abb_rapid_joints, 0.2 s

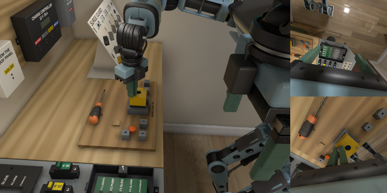R joints 130 20 -104 94 -80 79 112, 508 -58 106, 0 0 -100, -64 -77 0, 8. L joints 33 121 28 120 133 -98 40, 327 350 352, 0 0 -100, 0 100 0, 110. Torso joints 381. Base. Camera 468 561 578, -1 -79 -62, -100 -1 2
T_ROB_R: MoveAbsJ [130.4,19.7,-104.5,94.2,-79.8,78.8,112.0], vmax, fine, tool0;
T_ROB_R: g_MoveTo 7.8;
T_ROB_L: MoveAbsJ [32.6,121.2,28.3,120.2,133.2,-97.9,40.5], vmax, fine, tool0;
T_ROB_L: g_MoveTo 110.0;
Set_torso [380.6];
Set_base [0.0,0.0,0.0];

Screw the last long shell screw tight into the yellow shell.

T_ROB_R: MoveAbsJ [131.1,19.2,-106.5,94.0,-78.8,77.1,140.6], vmax, fine, tool0;
T_ROB_R: g_MoveTo 0.0;
T_ROB_L: MoveAbsJ [32.1,121.0,27.9,120.7,132.8,-97.4,40.6], vmax, fine, tool0;
Set_torso [384.4];
Set_base [-0.1,-0.1,0.0];
